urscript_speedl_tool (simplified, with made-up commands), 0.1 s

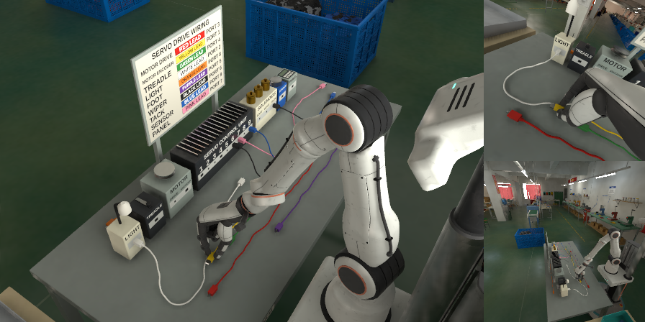R -98 1070 772, -12 96 -24, -87 2 48, 0, tips 21 52 177, 22 82 179, 9 62 101, -14 57 89, -30 57 81. Base. Camera 1095, -1 67 74, 100 1 0

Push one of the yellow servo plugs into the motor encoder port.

speedl(in_tool([0.000, 0.038, -0.048, -0.03, 0.00, 0.08]), a=5)
rq_move(255)
set_thumb([0.000, 0.000, 0.000])
set_index([0.000, 0.000, 0.000])
set_middle([0.000, 0.000, 0.000])
set_ring([0.000, -0.001, -0.011])
set_little([0.000, 0.000, 0.000])
set_base([0.000, 0.000, 0.00])
